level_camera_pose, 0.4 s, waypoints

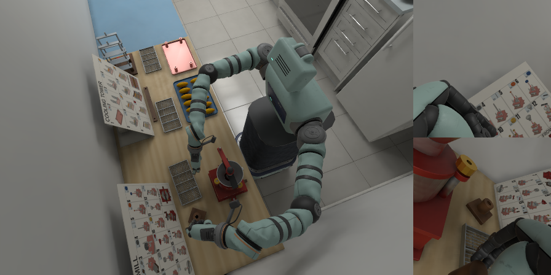R -68 956 249, 0 100 -2, -13 -2 -99, 19, tips 13 21 104, 17 51 105, 3 53 105. L -59 707 6, -30 91 29, 94 24 24, 0, tips 18 -37 67, 15 -39 104, 5 -37 62. Base. Camera 1047, -3 92 39, 100 3 0
R483739312500600498487498401019t500500500i500500500m500500500 L485677251470591529594524524000t500500500i500500500m500500500 B500500500

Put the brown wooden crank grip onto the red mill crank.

R477725323502600493496493400004t502516495i500488496m500495498 L485677252t500499501i500498501
